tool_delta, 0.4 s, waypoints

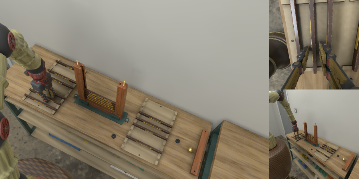R -347 1070 622, 1 100 0, 42 -1 91, 27. Base. Camera 1103, 10 83 55, 99 -12 0

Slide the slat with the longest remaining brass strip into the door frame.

R500500503500500500473 B500500500
